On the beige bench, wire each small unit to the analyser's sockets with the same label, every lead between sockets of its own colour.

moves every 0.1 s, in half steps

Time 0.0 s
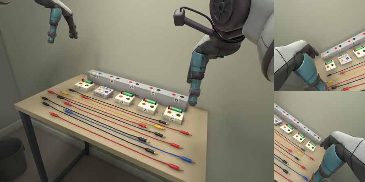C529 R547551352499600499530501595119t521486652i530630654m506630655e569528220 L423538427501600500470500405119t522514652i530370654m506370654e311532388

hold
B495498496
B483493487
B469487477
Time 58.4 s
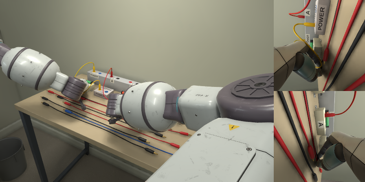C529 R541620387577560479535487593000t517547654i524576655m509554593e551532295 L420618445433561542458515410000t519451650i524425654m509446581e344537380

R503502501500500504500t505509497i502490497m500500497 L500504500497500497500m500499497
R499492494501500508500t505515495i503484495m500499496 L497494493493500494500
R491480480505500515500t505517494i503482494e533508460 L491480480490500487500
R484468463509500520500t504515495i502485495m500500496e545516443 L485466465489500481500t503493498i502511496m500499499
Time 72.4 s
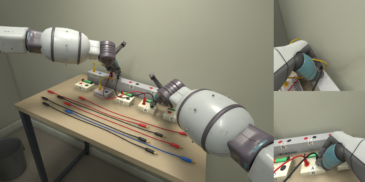C529 R533607415458580542571500571000t521549653i525574655m509556578e573555264 L479592472547579540570494429002t521459654i524427655m508446593e370539382

hold
Lt500501500i501507500
Lt500492498i501507497
Lt501483495i502515494m500500496
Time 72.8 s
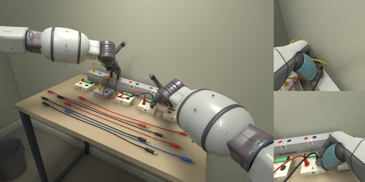C529 R533607415458580542571500571000t521549653i525574655m509556578e573555264 L479592472547579540570494429000t521460654i525432655m509446593e370539382

Lt502477493i503520492
Li504520492m500500496
Lm500500496
Lm500500496
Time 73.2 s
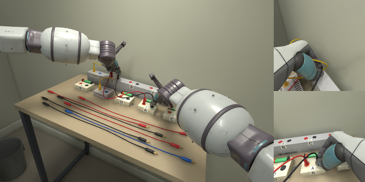C529 R533607415458580542571500571000t521549653i525574655m509556578e573555264 L479592472547579540570494429000t521456653i527433655m509446588e370539382

Lt503479493i502521491m500500496
Lt503477492i502524490m500500496
Lt503474490i502526488m500500496
Lt504473489i505528487m500500496
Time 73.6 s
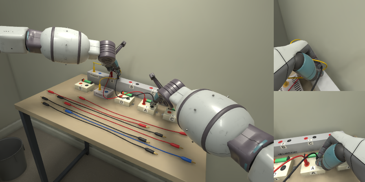C529 R533607415458580542571500571000t521549653i525574655m509556578e573555264 L479591472547579540570494429000t520456653i525433655m509445582e370539382

L501506502t505472489i506529487
L502510504m500499498
L502516504
L502524504
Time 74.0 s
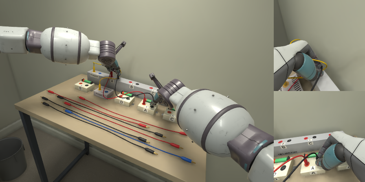C529 R533607415458580542571499571000t521549653i525574655m509556578e573555264 L479592472547578540570494429000t520456653i525433655m509445579e370539382

L502532504e500508500
L502540504e503510501
L502546506e505514502
L503550507
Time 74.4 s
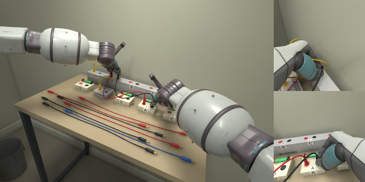C529 R532607415458580543571499570000t521550653i525574655m509556578e573556264 L479592472548578541570494429000t522457653i525433655m509444579e370539382

L503550507
L502548506
L504532505
L504516505
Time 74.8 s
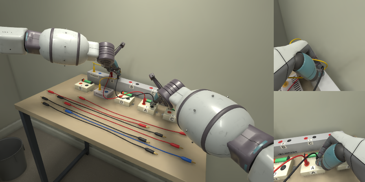C529 R532607415459580543571499570000t521550653i525574655m509556578e573556264 L479592472548578541570494429000t523457653i525434655m509444579e370539382

L504512505
hold
hold
Rt502508498i500491498 Lt503473490i505524489
Rt500499500i500499500 Lt501486495i502510495m500501505
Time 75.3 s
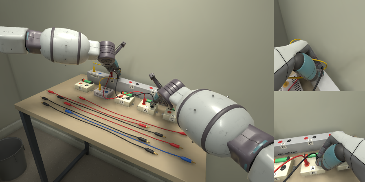C529 R532607415458580542571499571000t521550653i525574655m509556578e573555264 L479592472547578540570494429000t522457653i525434655m509444579e370539382

Ri500501500 Lt500500499i499491500m500499509
Lt500506500i498486501m500501512
Rt500499500i500501500 Lt499507500i498488500m500501509
Rt500499500i500501500 Lt499507501i499492500
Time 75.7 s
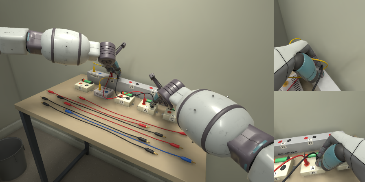C529 R533608415458580542571500571000t521548653i525576655m509556578e573555264 L479593472547579540570494429007t522461653i523422655m509446591e370540382

Rt500494500i500505500m500500501
Rt501488500i499507499m500499506 Lt500500501
Ri498505500m500499507 Lt500499500m499499501
Rt500494500i498501500m500500507
